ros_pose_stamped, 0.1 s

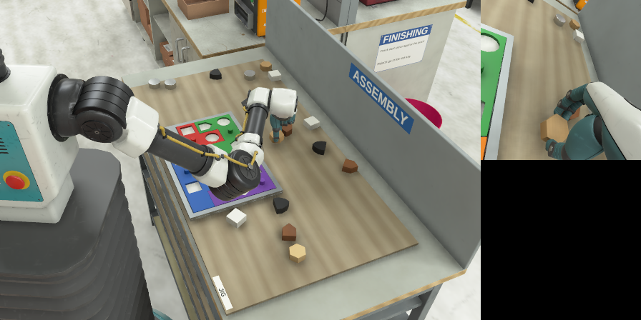R 479 -525 56, 0 0 -100, 100 -5 0, 35, tips 15 21 124, 24 71 125, 6 71 125, -9 41 57, -21 41 52. Base. Camera -692 -485 1021, 73 5 -68, 6 -100 0
pose: {position: {x: 0.4795, y: -0.5252, z: 0.0560}, orientation: {x: 0.723, y: 0.691, z: -0.001, w: 0.001}}
gripper: {position: 0.0352}
thumb: {thumb_x: 0.0153, thumb_y: 0.0208, thumb_z: 0.1241}
index: {index_x: 0.0236, index_y: 0.0712, index_z: 0.1253}
middle: {middle_x: 0.0064, middle_y: 0.0707, middle_z: 0.1252}
ring: {ring_x: -0.0095, ring_y: 0.0408, ring_z: 0.0571}
little: {little_x: -0.0214, little_y: 0.0406, little_z: 0.0520}
base: {forward: 0.0000, left: 0.0000, turn_left: 0.000}

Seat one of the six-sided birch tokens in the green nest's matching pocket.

pose: {position: {x: 0.4746, y: -0.5037, z: 0.0811}, orientation: {x: 0.726, y: 0.687, z: -0.001, w: 0.001}}
gripper: {position: 0.0204}
thumb: {thumb_x: 0.0161, thumb_y: 0.0339, thumb_z: 0.1214}
index: {index_x: 0.0234, index_y: 0.0646, index_z: 0.1241}
middle: {middle_x: 0.0057, middle_y: 0.0632, middle_z: 0.1231}
ring: {ring_x: -0.0105, ring_y: 0.0417, ring_z: 0.0563}
little: {little_x: -0.0210, little_y: 0.0406, little_z: 0.0520}
